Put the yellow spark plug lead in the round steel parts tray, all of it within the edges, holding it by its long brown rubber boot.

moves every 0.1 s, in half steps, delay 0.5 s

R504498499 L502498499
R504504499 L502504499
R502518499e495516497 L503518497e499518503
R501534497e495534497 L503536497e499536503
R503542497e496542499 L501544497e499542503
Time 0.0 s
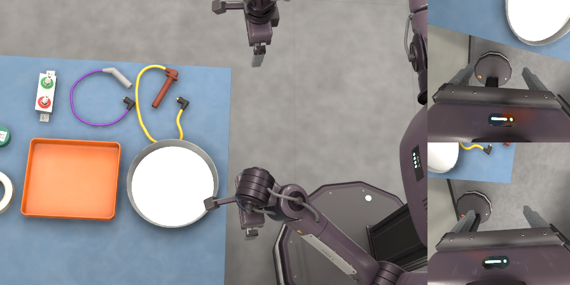C572 R537825420500600500488500599110e601736450 L534854325500600500488500599110e606830280

R504544499e496540499 L502544499e499540503
R504540499e497538499 L502540499e496538501
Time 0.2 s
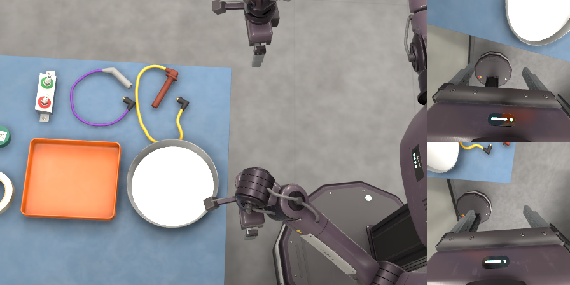C572 R537826420500600500488500599110e601736450 L534855326500600500488500599110e606830280

R504526499e499534498 L504528499e492536502
hold
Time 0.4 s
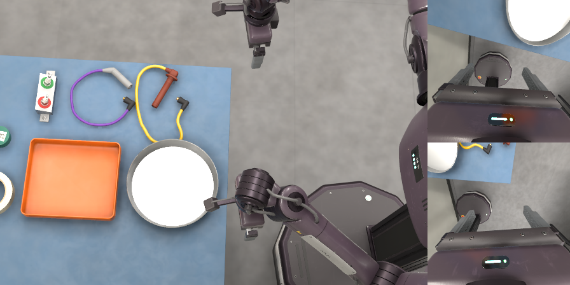C572 R537830420500600500488500599110e601740450 L534859325500600500488500599110e606834280

hold
hold
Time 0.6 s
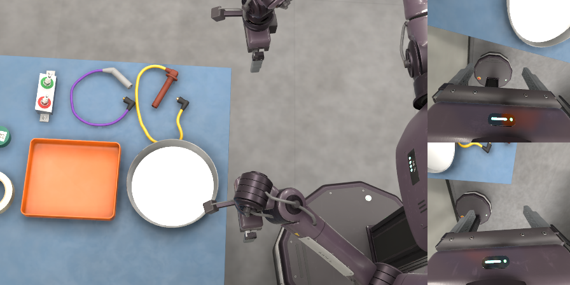C572 R537834420500600500488500599110e601742450 L534863325500600500488500599110e606836280

hold
L501500497
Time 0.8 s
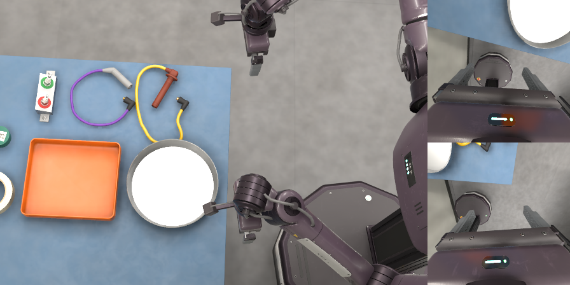C572 R537838420500600500488500599110e601747450 L534867325500600500488500599110e606841280

R500500500499500503486
R492506500492496509500e513510507
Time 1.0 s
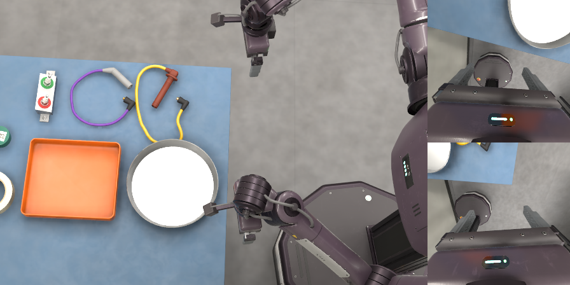C572 R537839420500600500488500599110e601750450 L534868325500600500488500599110e606843280

R482516502484490516471e528522514
R468526504474482523500e535538518
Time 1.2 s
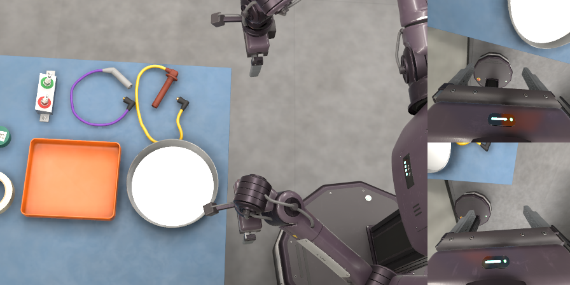C572 R537839420500600500488500599110e601749450 L534868325500600500488500599110e606843280

R457534503469478528460e537536518
R445540507469472535473
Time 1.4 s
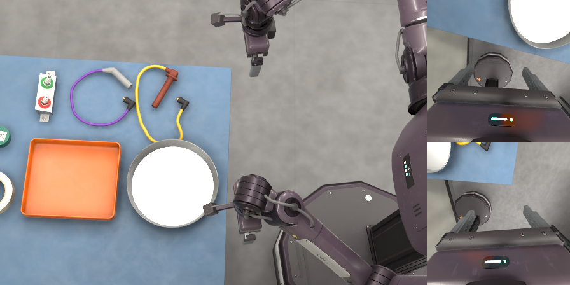C572 R537839420500600500488500599110e601749450 L534868325500600500488500599110e606843280

R437546507472466538472
R430552505478462536500
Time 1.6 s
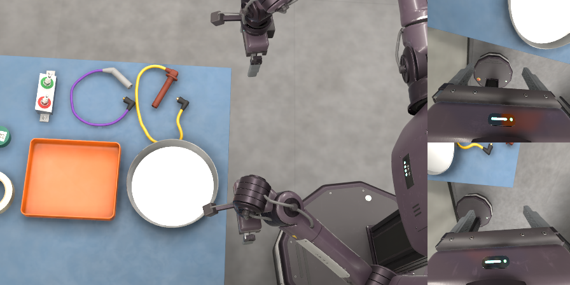C572 R534841420494600493484506599109e605752452 L534868325500600500488500599110e606843280

R425554509486460536485
R429554514496462528500e463666490
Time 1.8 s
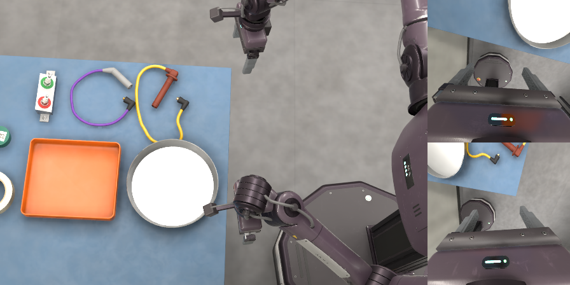C572 R530843421487598484477513596087e607754453 L534868325500600500488500599110e606843280

R441550512504464520500e449656470
R446544500507464517500e430610457
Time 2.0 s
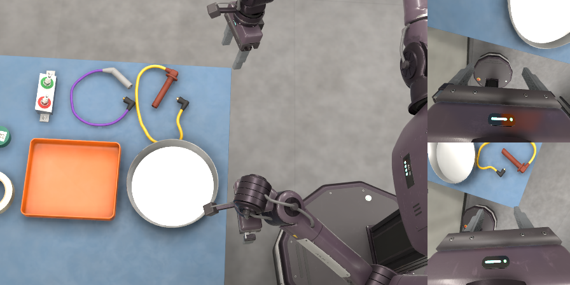C572 R522850422475591467460521589053e610760455 L534868325500600500488500599110e606843280

R446544502514464510500
R444542503521464506500
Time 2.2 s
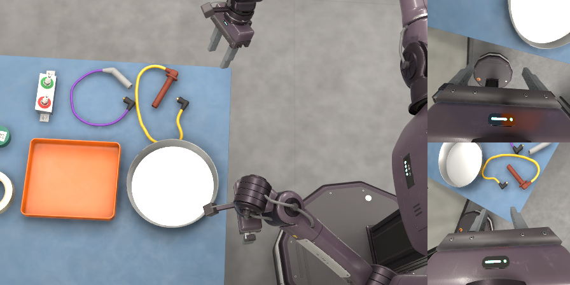C572 R513856423469585458444520580038e607772456 L534868325500600500488500599110e606843280

R444538503524466503500
R458530505522472497500
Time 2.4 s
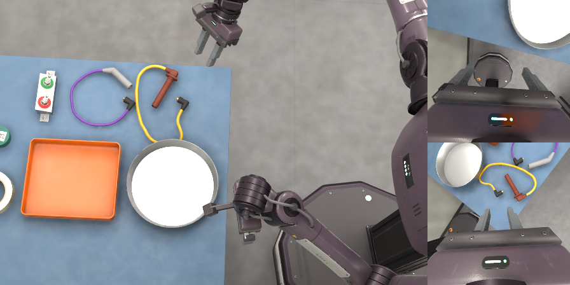C572 R507860425468583455435516574038e605782455 L534868325500600500488500599110e606843280

R472518505518482497500e425480448
R489506504510492499500e463482474
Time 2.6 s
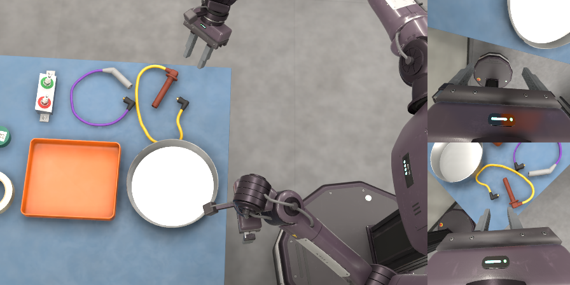C572 R501866426470583453425510565038e598795451 L534868326500600500488500599110e606843280

Re486494490
hold
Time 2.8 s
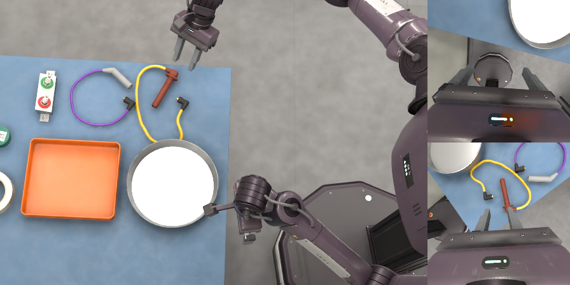C572 R493872426476587457415502552038e581799441 L534868325500600500488500599110e606843280

hold
hold
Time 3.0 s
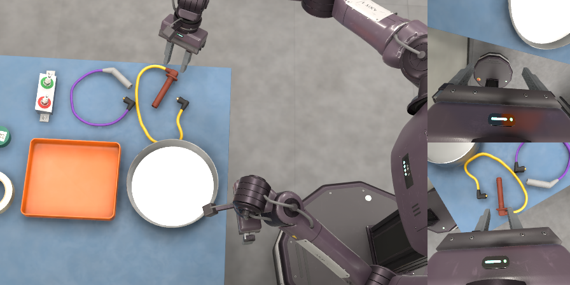C572 R490874426480589460411501546038e576799437 L533868325500600500488500599110e606843280

hold
R505496494
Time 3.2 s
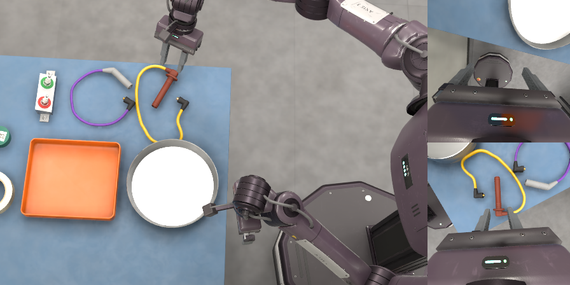C572 R489874427481591462410500544038e572797435 L534868325500600500488500599110e606843280

R508496493
R507496496
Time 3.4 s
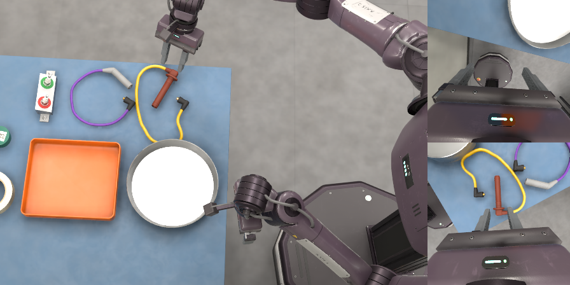C572 R489874427481591462410500544038e572797435 L534868325500600500488500599110e606843280

hold
hold
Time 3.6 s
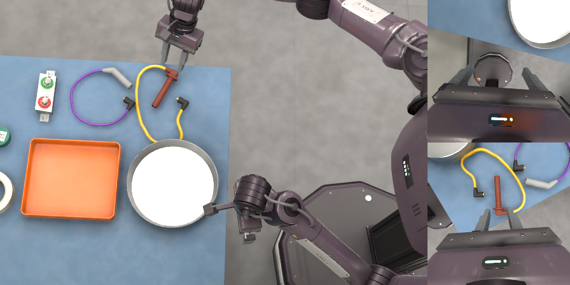C572 R489875427481591462410500544038e572797435 L534868325500600500488500599110e606843280

R498514488
R493532477502502499500e481504479
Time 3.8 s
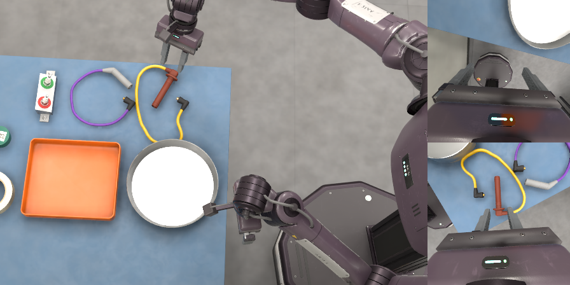C572 R489874427481591462410500544038e572797435 L534868325500600500488500599110e606843280

R491542471
R489542472501502502500
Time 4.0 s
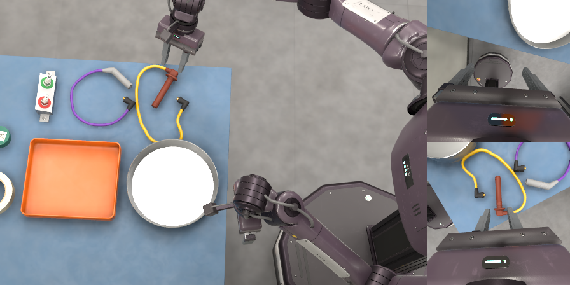C572 R489874427481591462410500544038e573797436 L534868325500600500488500599110e606843280

R492540473
R493534479500502500500
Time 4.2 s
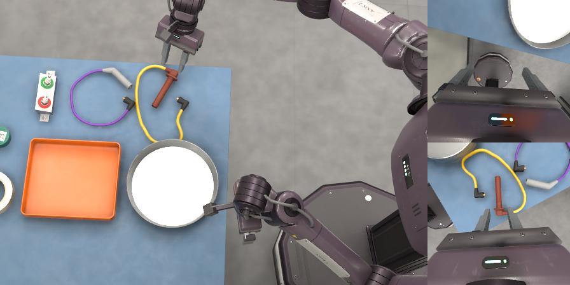C572 R489875426481591462410500544038e572797435 L534868325500600500488500599110e606843280

R497526484
R498518486
